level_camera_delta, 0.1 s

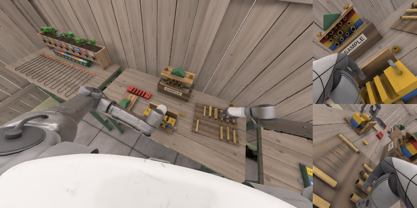R 514 716 351, 2 99 16, -93 -4 37, 11, tips 15 31 134, 16 70 136, 7 47 80, -11 44 72. L 39 677 347, -6 100 7, -39 4 -92, 42, tips 12 -11 134, 16 -91 136, 7 -47 80, -11 -43 71. Base. Camera 770, 0 83 56, 100 0 0

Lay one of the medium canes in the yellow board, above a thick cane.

R500500500500500500499t500500500i500500500m500500500r500500500 L500471500500500500499t500500500i500500500m500500500r500500500 B500500500
